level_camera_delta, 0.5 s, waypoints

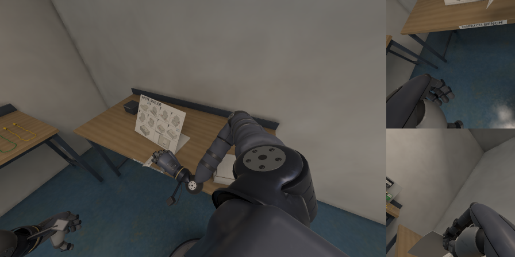R -182 520 342, -70 50 51, -40 -87 30, 0, tips 14 39 124, 20 48 125, 4 51 126, -13 46 121, -28 49 109. L -399 555 69, 11 97 -23, 39 -26 -88, 42, tips 15 -18 124, 21 -75 125, 4 -75 125, -13 -76 121, -28 -78 109. Base. Head -49 43. Camera 1532, 0 68 73, 100 0 0

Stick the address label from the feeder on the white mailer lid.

R500500500t501513495i500496497m500497498r500500500l500501500 L500500500500500500500t500500500i500500500m500500500r500500500l500500500 B500500334
